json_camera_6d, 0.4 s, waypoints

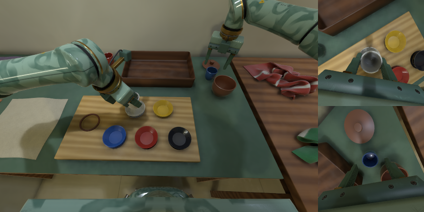R 255 -190 549, 0 56 83, 91 35 -24, 73. L -93 -24 434, 27 29 92, 70 59 -40, 51. Base. Head 0 56. Camera 438, 0 -56 -83
{"right": {"position": [0.255, -0.190, 0.549], "rotation": [0.424, -0.753, 0.504, 0.906, 0.351, -0.238], "gripper": 0.073}, "left": {"position": [-0.093, -0.024, 0.434], "rotation": [0.660, -0.750, 0.042, 0.700, 0.594, -0.396], "gripper": 0.051}, "base": [0.000, 0.000, 0.000], "head": [0.000, 0.978]}

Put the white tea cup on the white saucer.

{"right": {"position": [0.255, -0.190, 0.549], "rotation": [0.424, -0.753, 0.504, 0.906, 0.350, -0.238], "gripper": 0.073}, "left": {"position": [-0.093, -0.018, 0.443], "rotation": [0.659, -0.751, 0.042, 0.701, 0.593, -0.397], "gripper": 0.047}, "base": [0.000, 0.000, 0.000], "head": [0.000, 0.978]}
